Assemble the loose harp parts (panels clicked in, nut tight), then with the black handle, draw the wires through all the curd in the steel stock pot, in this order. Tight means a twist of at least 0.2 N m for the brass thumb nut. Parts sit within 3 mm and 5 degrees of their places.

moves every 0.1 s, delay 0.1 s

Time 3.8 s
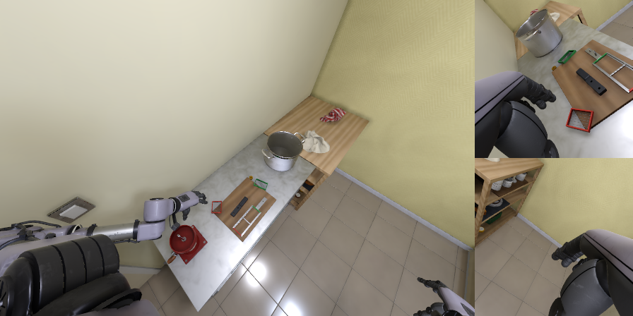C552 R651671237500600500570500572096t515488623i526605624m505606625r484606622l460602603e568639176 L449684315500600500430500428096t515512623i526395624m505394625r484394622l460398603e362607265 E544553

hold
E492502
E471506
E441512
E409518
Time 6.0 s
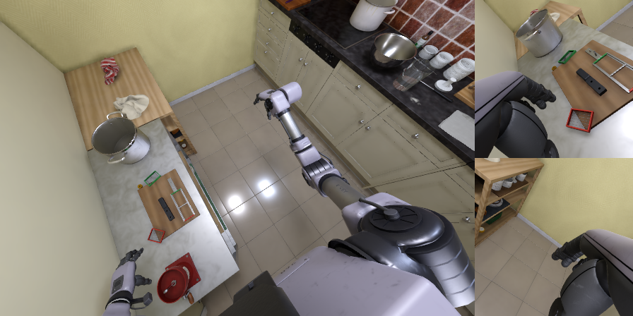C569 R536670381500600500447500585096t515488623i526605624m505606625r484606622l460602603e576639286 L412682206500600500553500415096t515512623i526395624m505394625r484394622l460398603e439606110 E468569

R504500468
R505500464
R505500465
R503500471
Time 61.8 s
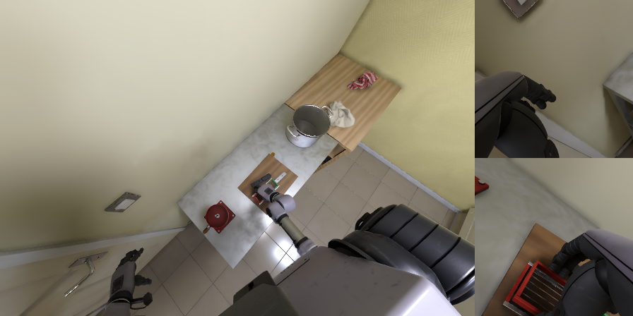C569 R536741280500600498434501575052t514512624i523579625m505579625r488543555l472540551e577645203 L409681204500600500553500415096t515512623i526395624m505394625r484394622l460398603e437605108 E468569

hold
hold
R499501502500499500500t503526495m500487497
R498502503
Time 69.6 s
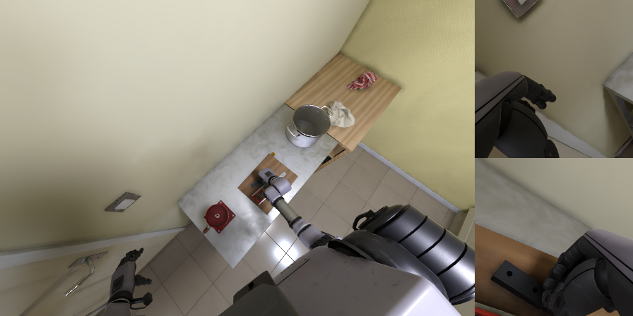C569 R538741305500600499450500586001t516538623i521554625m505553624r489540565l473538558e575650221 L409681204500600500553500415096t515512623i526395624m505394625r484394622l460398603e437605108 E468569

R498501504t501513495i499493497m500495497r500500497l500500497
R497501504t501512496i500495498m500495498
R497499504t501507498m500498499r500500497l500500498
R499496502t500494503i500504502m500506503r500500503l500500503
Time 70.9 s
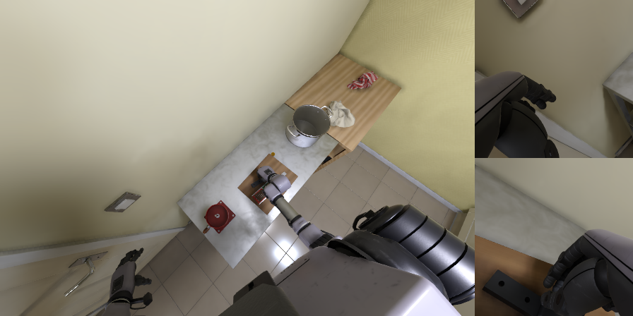C569 R537737307500600500450500586005t515537624i521557625m505557625r489540566l473538559e575650221 L409681204500600500553500415096t515512623i526395624m505394625r484394622l460398603e437605108 E468569

Rt500490500i501510500m500510500
Rt500489500i501511500m500510500
Rt500489500i501510500m500510500
hold
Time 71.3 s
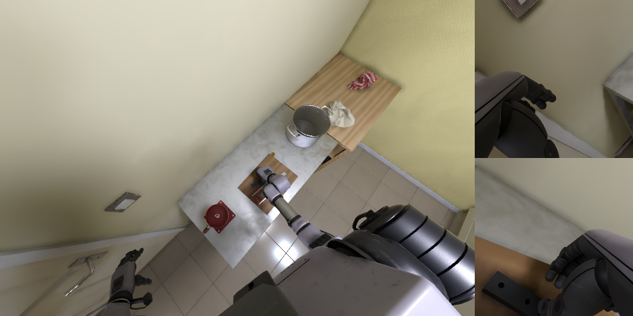C569 R536737307500600500450500586029t515525625i523570625m505569625r489540566l473538559e575650221 L409681204500600500553500415096t515512623i526395624m505394625r484394622l460398603e437605108 E468569

hold
hold
R500500499t500505500i500499500m500498500
R501501498t500507500i500496500m500495500
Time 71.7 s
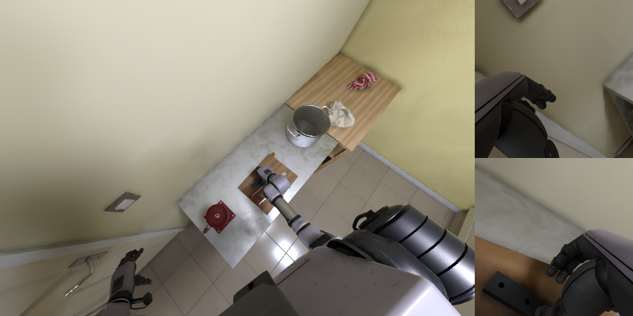C569 R536737307500600500450500586036t515522625i523574625m505573625r489540566l473538559e575650221 L409681204500600500553500415096t515512623i526395624m505394625r484394622l460398603e437605108 E468569

R502502496m500495500
R503503496t500505500i500496500m500495500
R503503496t500504500i500496500m500495500
R503503496t500504500i500496500m500495500
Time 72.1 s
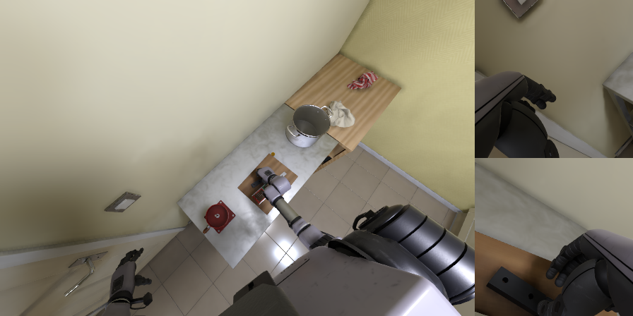C569 R538739305500600500450500586023t515528625i522568625m505566625r489540566l473538559e576650220 L409681204500600500553500415096t515512623i526395624m505394625r484394622l460398603e437605108 E468569

R502503496500499500500t500504500i500496500m500495500
R502503497t500504500i500496500m500495500
Rt500504500i500496500m500495500
R500502499t500505500i500496500m500495500
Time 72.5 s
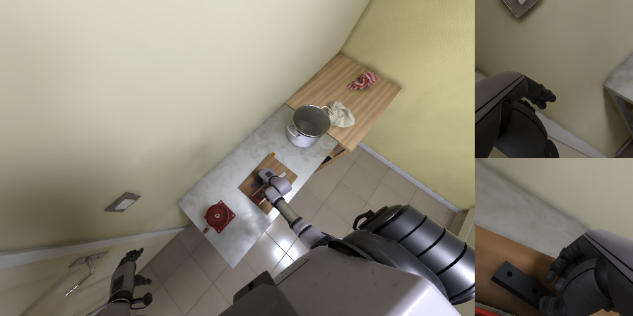C569 R538740304500600500449500586013t515533625i522563625m505560625r489540566l473538559e576650220 L409681204500600500553500415096t515512623i526395624m505394625r484394622l460398603e437605108 E468569

R500503500t500505500i500496500m500496500
R500504500i500496500
R500504500i500496500
R500500500t500505498i500499499m500498499
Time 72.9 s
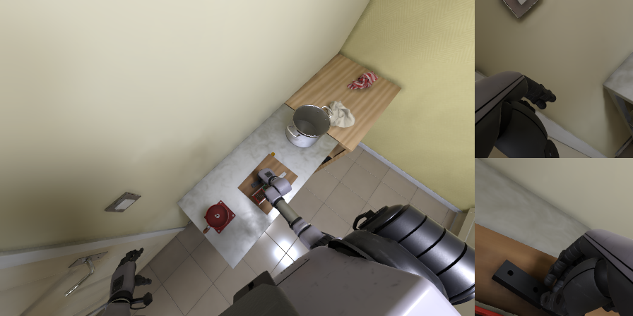C569 R538741305500600501449499586004t516537625i521558625m505555625r489540566l473538559e576650220 L409681204500600500553500415096t515512623i526395624m505394625r484394622l460398603e437605108 E468569

Rt501512496i500496498m500495498r500500498l500500498
Rt501518493i499493497m500492496r500500497
R500500500t501515494r500500497l500500497
Rr500500497
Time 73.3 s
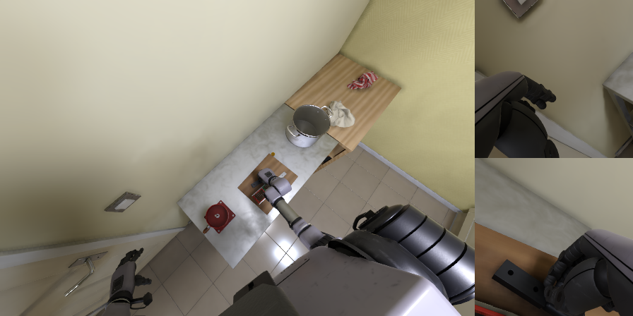C569 R538740304500600500449500586000t516547621i521556624m505551623r489540563l473538557e576650220 L409681204500600500553500415096t515512623i526395624m505394625r484394622l460398603e437605108 E468569

Rr500500497l500500498
Rt499490503i500500501m500505502r500500504l500500503
R499500501
R498501503i500500501m500504502
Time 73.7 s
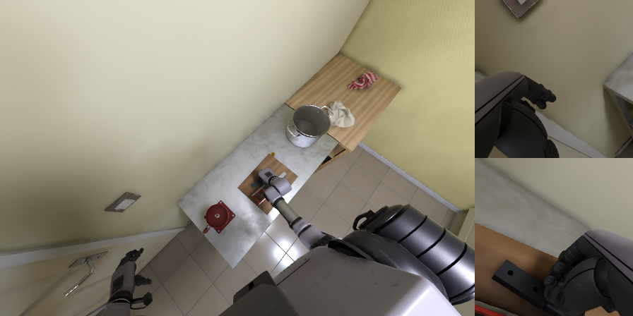C569 R538740304500600500449500586000t515541623i521556625m505555624r489540565l473537559e576650220 L410681204500600500553500415096t515512623i526395624m505394625r484394622l460398603e437605108 E468569

R497501505
R497500506
R496501506t501500500
R496500506
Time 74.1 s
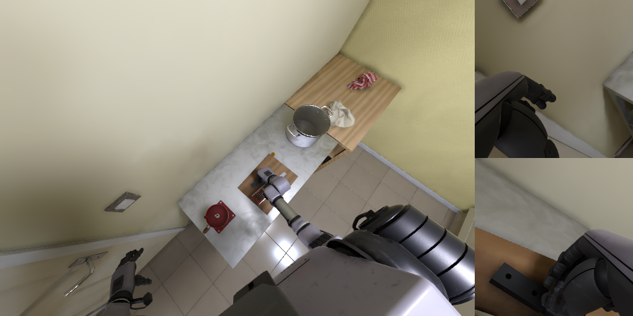C569 R537740307500600500449500586004t515537624i521557625m505556625r489540566l473538559e575651222 L409681204500600500553500415096t515512623i526395624m505394625r484394622l460398603e437605108 E468569

R498497503
R499494501
R500492500
R500492500
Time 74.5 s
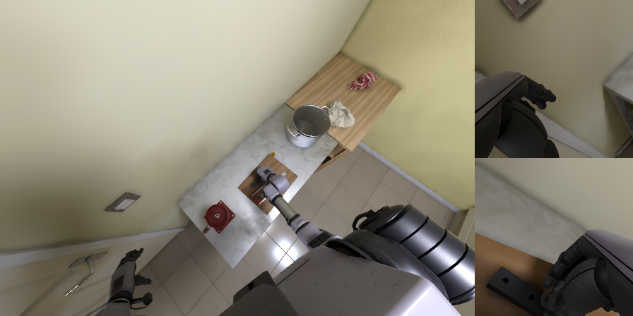C569 R536738308500600500449500586004t515537624i521557625m505556625r489540566l473538559e575651222 L409681204500600500553500415096t515512623i526395624m505394625r484394622l460398603e437605108 E468569

R500495500
hold
R500500500
hold
Rt500498500i500503500m500503500
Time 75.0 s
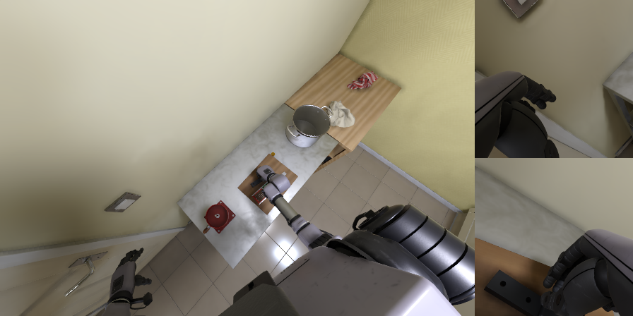C569 R536737308500600500449500586004t515537624i521557625m505556625r489540566l473538559e575650221 L409681204500600500553500415096t515512623i526395624m505394625r484394622l460398603e437605108 E468569

R501501500t500494500i501506500m500506500
R501502500t500491500i501509500m500509500
R501502500t500489500i501510500m500510500
Rt500489500i501511500m500511500
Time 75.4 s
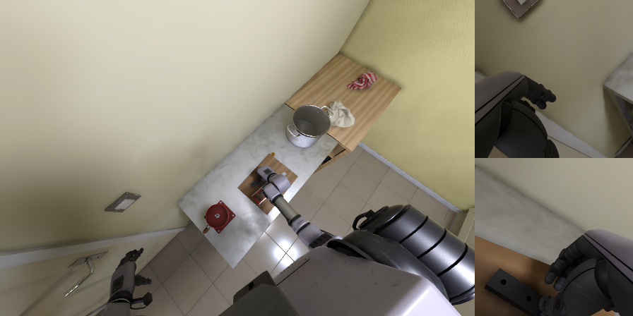C569 R536738308500600500449500586026t515526624i522567625m505567625r489540566l473538559e575650222 L409681204500600500553500415096t515512623i526395624m505394625r484394622l460398603e437605108 E468569

Rt500491500i501509500m500509500
hold
hold
Rt500505500i500498500m500498500
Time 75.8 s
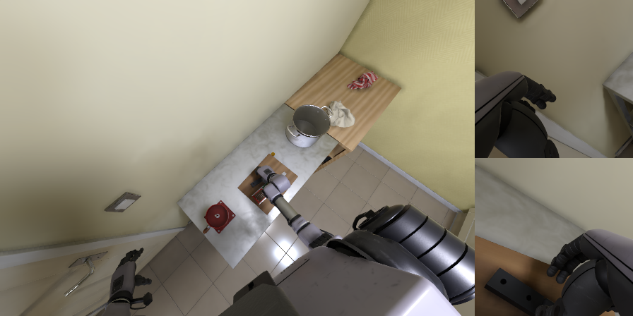C569 R537738308500600500449500586040t515520624i523575625m505574625r489540566l473538559e575650222 L409681204500600500553500415096t515512623i526395624m505394625r484394622l460398603e437605108 E468569

R501501498t500506500i500496500m500495500
R502503497i500496500
R503504496t500504500i500496500m500495500
R502504496t500504500i500496500m500495500
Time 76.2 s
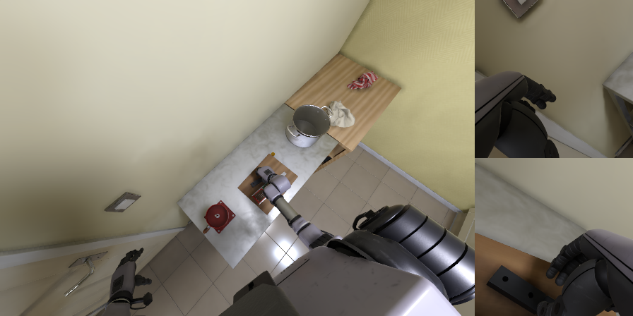C569 R537739307500600500449500586029t515526624i523570625m505569625r489540566l473538559e576650221 L409681204500600500553500415096t515512623i526395624m505394625r484394622l460398603e437605108 E468569

R502504496t500504500i500496500m500495500
Rt500504500i500496500m500495500
R501501499t500504500i500496500m500495500
R501502500t500504500i500496500m500495500
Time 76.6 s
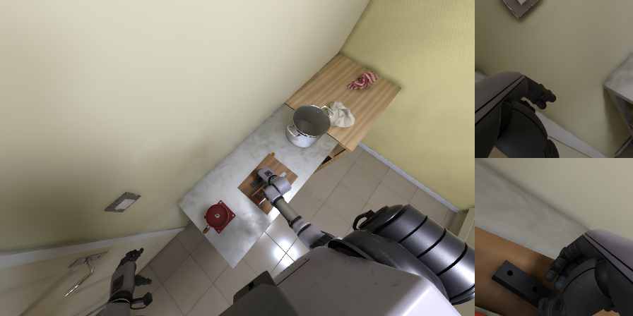C569 R538740305500600500449500586016t515532624i522564625m505562625r489540566l473538559e576650221 L409681204500600500553500415096t515512623i526395624m505394625r484394622l460398603e437605108 E468569

R500503500t500504500i500496500m500495500
R500504500t500504500i500496500m500496500
R500505500t500504500i500496500m500497500
R500500499t499500500i500496500
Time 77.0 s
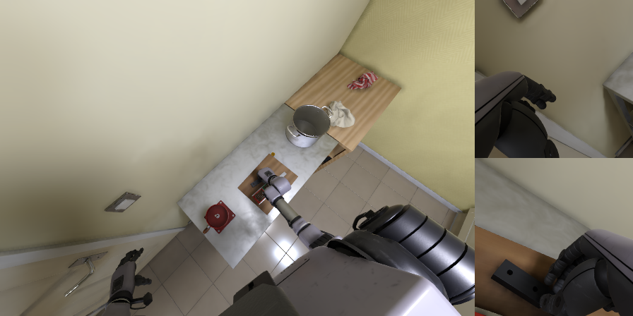C569 R538741306500600501449499586010t515533625i522560625m505556624r489540566l473538559e575650221 L409681204500600500553500415096t515512623i526395624m505394625r484394622l460398603e437605108 E468569

Rt500508497i500498499m500499499r500500499
Rt502519493i499493497m500493497r500500497l500500498
Rt503527489i499489496m500488495
Rt503521490i499490496m500490495r500500497l500500497
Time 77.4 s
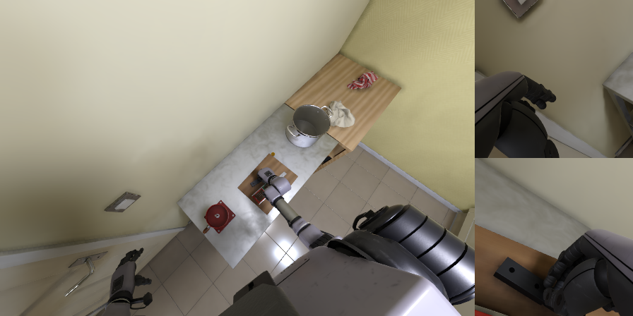C569 R538740306500600500449500586000t516546621i521555624m505551623r489540564l473538558e575650221 L409681204500600500553500415096t515512623i526395624m505394625r484394622l460398603e437605108 E468569

Rt502516492m500493496r500500497
Rt499490504i500501501m500506503r500500502l500500502
Rr500500504l500500503
R499501501
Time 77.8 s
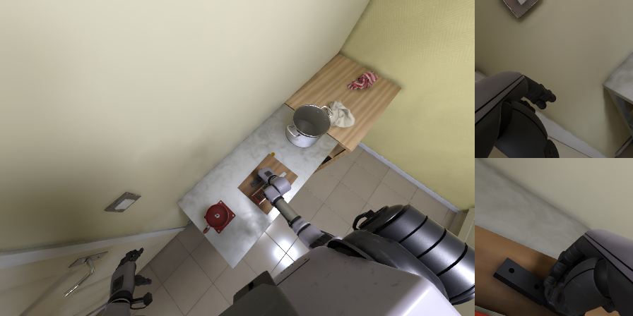C569 R538740306500600500449500586000t515541623i521556625m505554625r489540564l473538558e575650221 L409681204500600500553500415096t515512623i526395624m505394625r484394622l460398603e437605108 E468569

R499501503t500496501l500500501
R498501504
R498501504t500499500
R497501504m500502500
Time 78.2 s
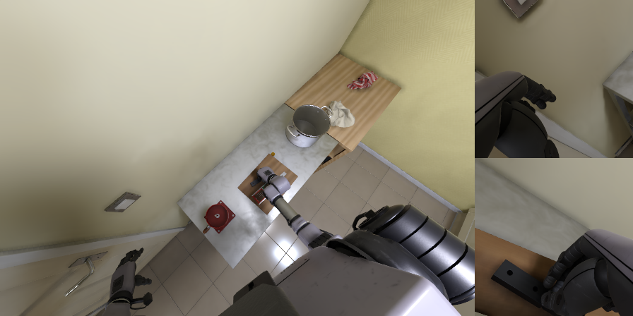C569 R537740307500600500449500586004t515537624i521557625m505556625r489540566l473538559e575651222 L409681204500600500553500415096t515512623i526395624m505394625r484394622l460398603e437605108 E468569

R498499503m500502501
R499497501
R500494500t500501500m500499500
R500491500
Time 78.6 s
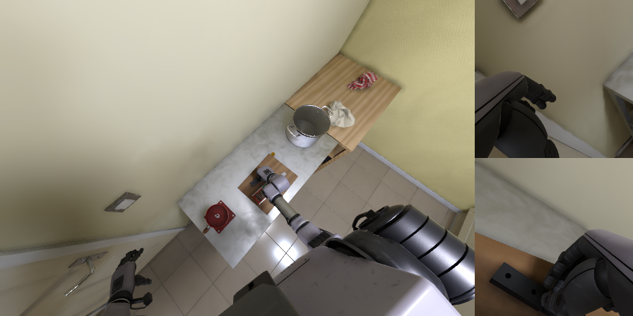C569 R536738308500600500449500586005t515537624i521557625m505557626r489540566l473538559e575651222 L409681204500600500553500415096t515512623i526395624m505394625r484394622l460398603e437605108 E468569

R500493500500499500500
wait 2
R500500500
Rt500499500i500501500m500501500
Rt500496500i500504500m500504500
Rt500492500i501507500m500508500
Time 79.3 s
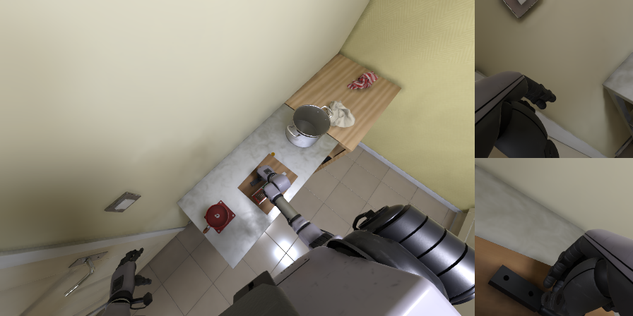C569 R536737308500600500448500585007t515536624i521558625m505558625r489540566l473538559e575650222 L409681204500600500553500415096t515512623i526395624m505394625r484394622l460398603e437605108 E468569

R499501500500501500500t500490500i501510500m500510500
Rt500489500i501511501m500511500
Rt500489500i501511501m500510500
Ri501507500m500507500
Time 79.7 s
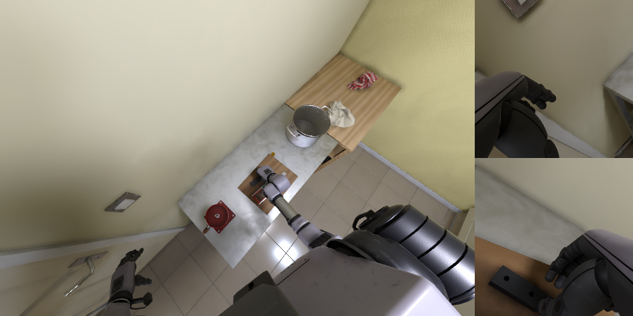C569 R536737308500600500449500586029t515525625i522569626m505569625r489540566l473538559e575650222 L409681204500600500553500415096t515512623i526395624m505394625r484394622l460398603e437605108 E468569

hold
hold
R501504499500499500500
R502509498
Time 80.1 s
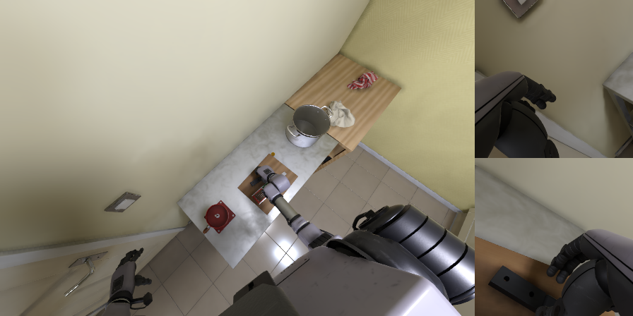C569 R536738308500600500448500586040t515519624i523574625m505574625r489540566l473538559e575650222 L409681204500600500553500415096t515512623i526395624m505394625r484394622l460398603e437605108 E468569

R502514498500499500500
R501516499
R500511500
R500506500
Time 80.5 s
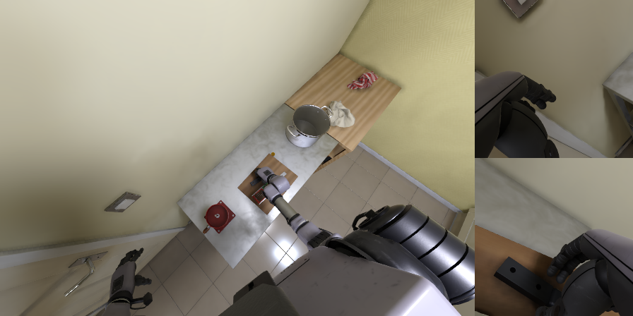C569 R537744307500600500448500585040t515519624i523574625m505574625r489540566l473538559e574651224 L409681204500600500553500415096t515512623i526395624m505394625r484394622l460398603e437605108 E468569

R500503500
hold
hold
Rt500503500i500499500m500498500
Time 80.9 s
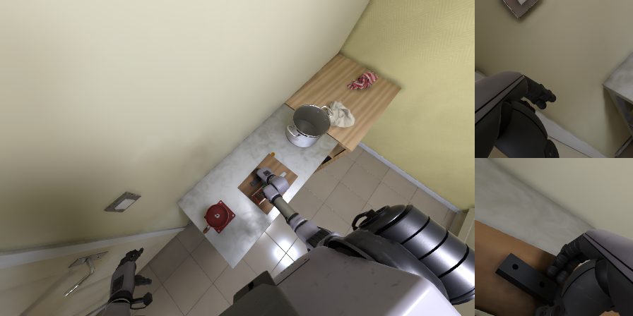C569 R537744307500600500448500585040t515519624i523574625m505574625r489540566l473538559e573651225 L409681204500600500553500415096t515512623i526395624m505394625r484394622l460398603e437605108 E468569

Rt500507500i500495500m500495500
Rt500510500i499492500m500492500
Rt500505500i499490500m500495500
Rt500504500i500495500m500495500
Rt500501500i500500499m500499500
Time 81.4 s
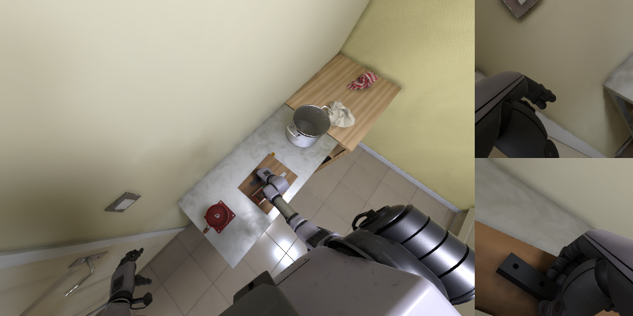C569 R537744307500600500448500585024t515527625i522566626m505567625r489540566l473538559e573651225 L409681204500600500553500415096t515512623i526395624m505394625r484394622l460398603e437605108 E468569

Rt502516495i500494498m500493497r500500499l500500499
Rt504531488i499486496m500487494r500500497l500500497
Rt505539481i498480493m500481491
Rr500500497l500500498
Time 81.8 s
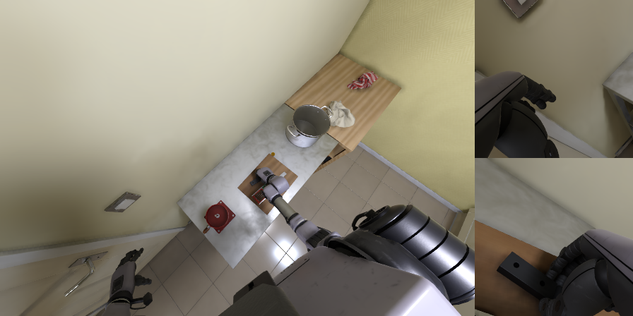C569 R537744307500600500448500585020t515531624i522566625m505566625r489540563l473538557e573651225 L409681204500600500553500415096t515512623i526395624m505394625r484394622l460398603e437605108 E468569

Ri498479492m500480491r500500497l500500498
Rt505536483l500500498
Rt504533485i498480493m500482492r500500497l500500498
R500499500t504530487i499483494m500484493l500501498
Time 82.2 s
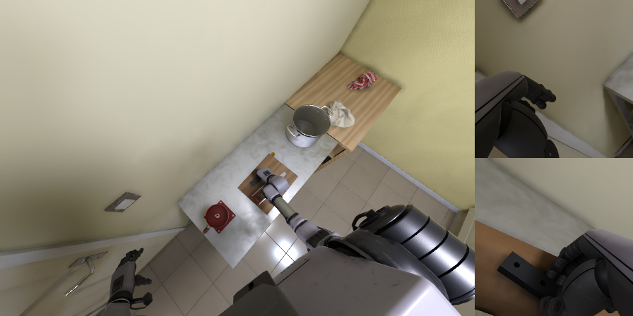C569 R537744307500600500448500585019t515531624i522566625m505566625r489540560l473538554e573651225 L409681204500600500553500415096t515512623i526395624m505394625r484394622l460398603e437605108 E468569

R500495500t503527489i499484495m500485494r500501497l500501498
R501490500t503525490i499485495m500486494l500501498
R502482500500499500500t503524491i499486496m500487495r500501498l500501498
R506475501500498500500r500501499
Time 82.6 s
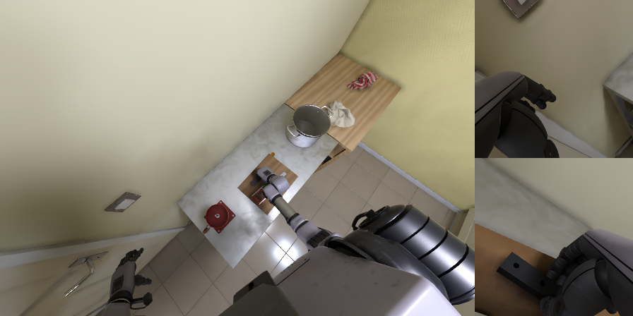C569 R537741307500600500447500585020t515531624i522566625m505566625r488541557l473539552e575651222 L409681204500600500553500415096t515512623i526395624m505394625r484394622l460398603e437605108 E468569

R519475504500497500500r500501499l500501499
R533479506499496500500
R544488508499495500500
R548496510500495500500t503526490r500501500
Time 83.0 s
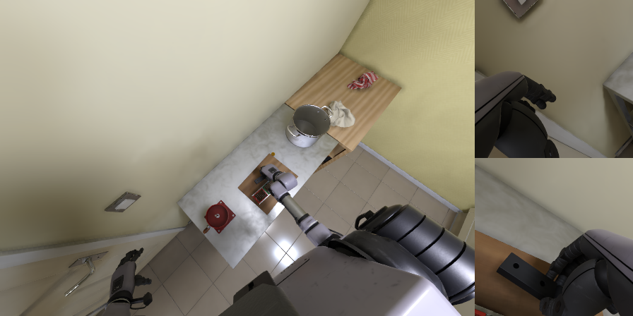C569 R550732309500600500442500582020t514530624i522566625m505566625r488542556l472540551e590647223 L410681204500600500553500415096t515512623i526395624m505394625r484394622l460398603e437605108 E468569

R547500510500496500500
R544500509500496500500
R539500507500497500500
R533501506500497500500
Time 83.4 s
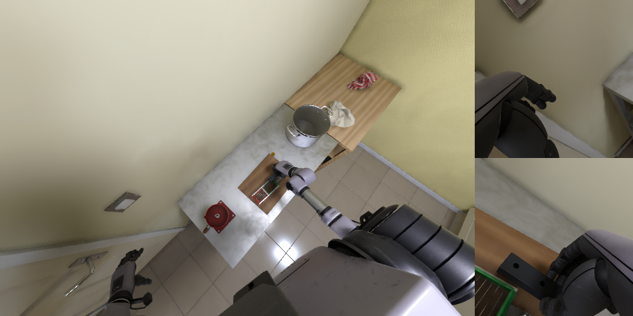C569 R566731313500600500438500578020t514530624i522566625m505566625r488543556l472540551e607641230 L410681204500600500553500415096t515512623i526395624m505394625r484394622l460398603e437605108 E468569

R523505504
R515508503
R506509501
R501506501
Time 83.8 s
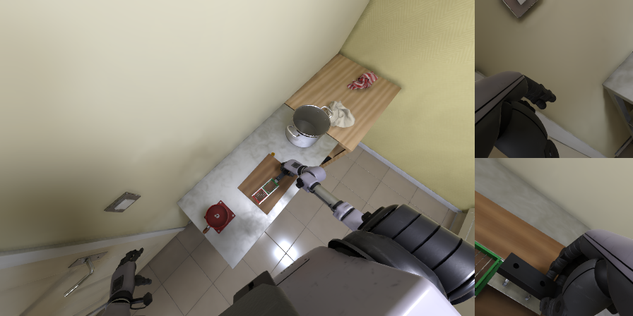C569 R575734314500600500436500577020t514530624i522566625m505566625r488543556l472540551e610639234 L409681204500600500553500415096t515512623i526395624m505394625r484394622l460398603e437605108 E468569

R500503500
R500501500
R500500500500499500500
hold
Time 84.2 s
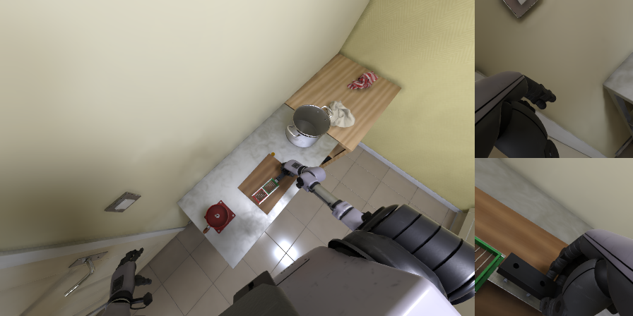C569 R575735314500600500436500577020t514530624i522566625m505566625r488543556l472540551e610639234 L409681204500600500553500415096t515512623i526395624m505394625r484394622l460398603e437605108 E468569

hold
R500500500
R501501500
R501503500t504526490i499485495m500486494
R501504500
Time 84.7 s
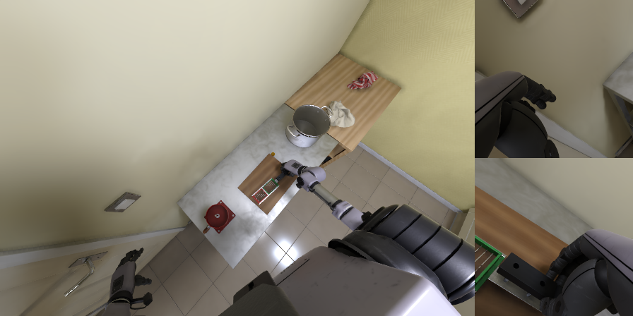C569 R576735314500600500436500577020t514530624i522566625m505566625r488543556l472540551e610639234 L409681204500600500553500415096t515512623i526395624m505394625r484394622l460398603e437605108 E468569

R500505500
R500505500
R500505500
R500505500
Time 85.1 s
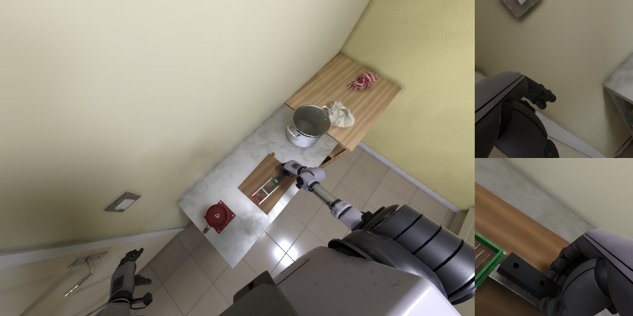C569 R576738315500600500436500577020t515530624i522566625m505566625r488543556l472540551e608640235 L409681204500600500553500415096t515512623i526395624m505394625r484394622l460398603e437605108 E468569

R500505500
R500505500
R500505500
R500505500
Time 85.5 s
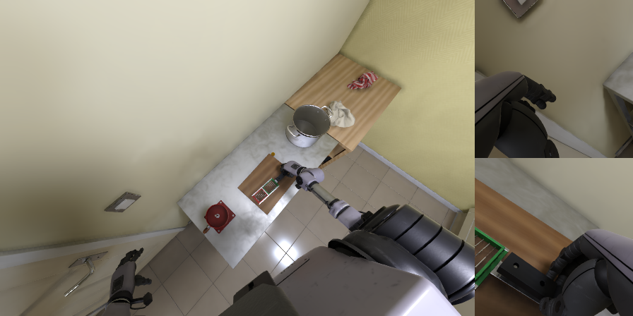C569 R576740314500600500436500577020t515530624i522566625m505566625r488543556l472540551e607641236 L409681204500600500553500415096t515512623i526395624m505394625r484394622l460398603e437605108 E468569

R500505500
R500505500
R500505500
R500505500
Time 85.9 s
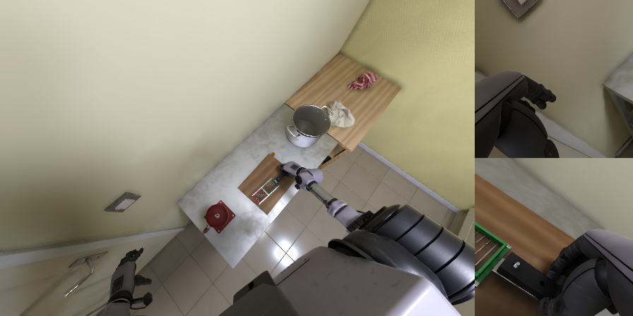C569 R576742314500600500436500577020t515530624i522565625m505566625r488543556l472540551e605642237 L409681204500600500553500415096t515512623i526395624m505394625r484394622l460398603e437605108 E468569

R500505500
hold
R500500500t504528489i499485495
hold
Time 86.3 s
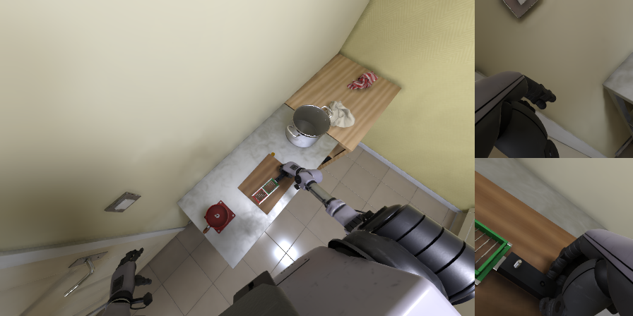C569 R576743315500600500436500577020t515530624i522565625m505565625r488543556l472540551e605642237 L410681204500600500553500415096t515512623i526395624m505394625r484394622l460398603e437605108 E468569

hold
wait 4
Lt514491502i501494498m500497500
Lt545465498i502482491m500486497r499493498l500498499
Lt558435481i503473484m500477494r498484493l499496497
